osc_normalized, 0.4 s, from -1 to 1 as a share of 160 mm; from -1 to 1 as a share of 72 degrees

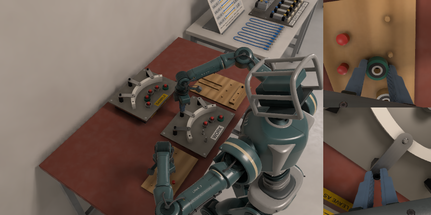R 510 19 66, 0 0 -100, -89 45 0, 12. L 310 346 15, 0 0 -100, 99 -15 0, 33. Base. Camera -215 813 1239, 51 -45 -74, -69 -72 -3

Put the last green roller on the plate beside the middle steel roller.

[0.002, -0.006, -0.002, 0.000, 0.002, -0.648, 1.00, 0.000, 0.000, 0.000, 0.000, 0.000, 0.000, 1.00, 0.000, 0.000, 0.000]
